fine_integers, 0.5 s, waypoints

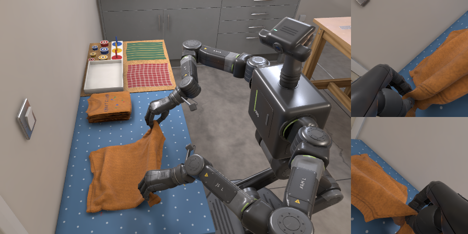R 509 -106 932, 31 6 -95, 93 17 31, 0, tips 11 47 122, 17 55 126, 3 57 126, -12 49 122, -27 51 110. L 553 182 895, 31 -5 -95, -94 17 -31, 0, tips 12 -45 122, 17 -59 126, 4 -59 125, -12 -52 122, -28 -54 109. Base. Camera 565 726 1714, -13 -74 -66, -99 16 2
50929,-10552,93247,18715,22360,3611,0,1106,4661,12166,1715,5524,12555,305,5659,12631,-1226,4876,12169,-2736,5062,10955,55276,18162,89542,-18686,22408,-3549,0,1194,-4525,12189,1716,-5930,12584,358,-5858,12510,-1234,-5243,12160,-2772,-5385,10917,0,0,0

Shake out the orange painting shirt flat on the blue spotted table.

45865,-10562,90447,19097,23247,2314,0,1868,7159,10852,2005,3641,11734,423,4606,12110,-1228,4971,12172,-2721,5159,10957,50805,18058,87742,-19016,23258,-2304,0,1870,-7055,10865,2025,-3920,11758,446,-5076,12103,-1237,-5421,12164,-2762,-5433,10919,-7,-16,1
